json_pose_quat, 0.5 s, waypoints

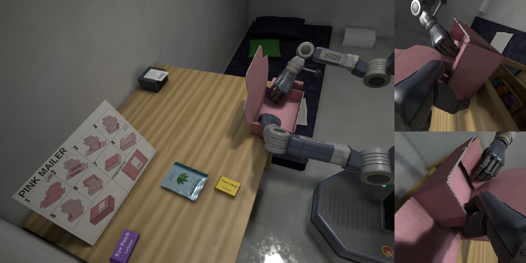R 563 -132 800, 44 5 -90, 2 100 7, 0, tips 19 42 122, 20 54 126, 5 50 124, -12 46 120, -27 47 109. L 566 83 815, 45 -25 -86, 13 97 -22, 50, tips 15 -21 124, 21 -88 125, 4 -84 125, -12 -76 122, -28 -70 109. Base. Camera 474 750 1613, 34 -56 -76, -91 -38 -14
{"right": {"position": [0.563, -0.132, 0.800], "rotation": [0.223, 0.018, 0.974, 0.032], "gripper": 0.000, "thumb": [0.019, 0.042, 0.122], "index": [0.020, 0.054, 0.126], "middle": [0.005, 0.050, 0.124], "ring": [-0.012, 0.046, 0.120], "little": [-0.027, 0.047, 0.109]}, "left": {"position": [0.566, 0.083, 0.815], "rotation": [0.239, 0.037, 0.963, -0.122], "gripper": 0.050, "thumb": [0.015, -0.021, 0.124], "index": [0.021, -0.088, 0.125], "middle": [0.004, -0.084, 0.125], "ring": [-0.012, -0.076, 0.122], "little": [-0.028, -0.070, 0.109]}, "base": [0.000, 0.000, 0.000]}

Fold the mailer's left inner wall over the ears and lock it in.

{"right": {"position": [0.560, -0.133, 0.779], "rotation": [0.216, 0.017, 0.976, 0.026], "thumb": [0.020, 0.074, 0.104], "index": [0.019, 0.030, 0.115], "middle": [0.005, 0.041, 0.120], "ring": [-0.011, 0.045, 0.119], "little": [-0.027, 0.048, 0.109]}, "left": {"position": [0.569, 0.088, 0.814], "rotation": [0.239, 0.036, 0.963, -0.121], "gripper": 0.043, "thumb": [0.015, -0.027, 0.124], "index": [0.021, -0.087, 0.125], "middle": [0.004, -0.083, 0.125], "ring": [-0.013, -0.076, 0.122], "little": [-0.027, -0.065, 0.109]}}
